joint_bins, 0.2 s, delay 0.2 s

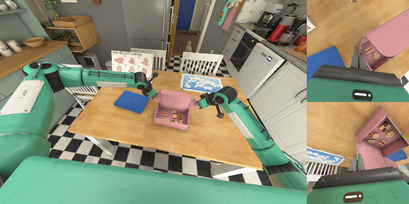R joints 29 40 -28 117 48 -86 4, 592 -228 177, 45 26 -85, -59 80 -7, 2. L joints 90 33 -105 103 70 -48 27, 634 48 180, 35 -37 -86, -77 -64 -4, 2. Torso joints 661. Base. Head 6 49. Camera 133 8 689, 65 7 -75, 11 -99 0

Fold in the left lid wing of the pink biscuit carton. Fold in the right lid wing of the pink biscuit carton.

127 120 126 132 110 118 154 0 126 123 130 133 110 114 167 0 128 128 128 128 128 128
